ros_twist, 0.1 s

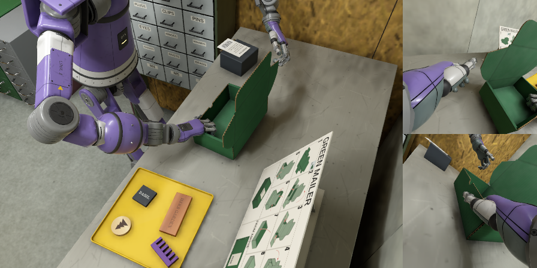R 401 -101 5, 22 27 -94, 46 82 35, 0, tips 64 96 80, 23 75 103, 5 76 107, -13 71 102. L 488 221 151, -16 -69 -70, -98 18 4, 0, tips 64 -96 80, 23 -81 104, 5 -84 111, -13 -78 105. Base. Camera 799 -704 914, -35 53 -77, 87 50 -5

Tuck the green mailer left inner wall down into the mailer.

right_twist: {linear: {x: 0.026, y: 0.006, z: 0.002}, angular: {x: 0.00, y: 0.00, z: 0.00}}
right_gripper: {position: 0.000}
right_thumb: {thumb_x: 0.000, thumb_y: 0.000, thumb_z: 0.000}
right_index: {index_x: 0.000, index_y: 0.000, index_z: 0.000}
right_middle: {middle_x: 0.000, middle_y: 0.000, middle_z: 0.000}
right_ring: {ring_x: 0.000, ring_y: 0.000, ring_z: 0.000}
left_twist: {linear: {x: 0.000, y: 0.000, z: 0.000}, angular: {x: 0.00, y: 0.00, z: 0.00}}
left_gripper: {position: 0.000}
left_thumb: {thumb_x: 0.000, thumb_y: 0.000, thumb_z: 0.000}
left_index: {index_x: 0.000, index_y: 0.000, index_z: 0.000}
left_middle: {middle_x: 0.000, middle_y: 0.000, middle_z: 0.000}
left_ring: {ring_x: 0.000, ring_y: 0.000, ring_z: 0.000}
cmd_vel: {linear: {x: 0.000, y: 0.000}, angular: {z: 0.00}}
